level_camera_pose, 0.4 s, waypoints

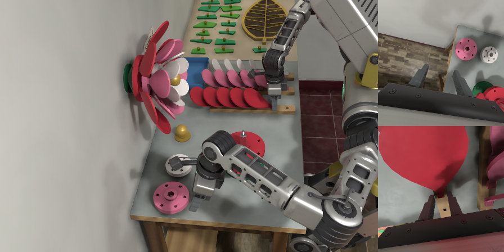R 226 1050 1187, 5 100 -1, 14 0 99, 30. L -69 874 646, -34 94 5, 16 0 99, 60. Base. Camera 1086, -7 69 72, 100 10 0
R557763547505600499514500599030 L483718411466594505516500599060 B500500500

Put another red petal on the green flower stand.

R557764547505600499514500599009
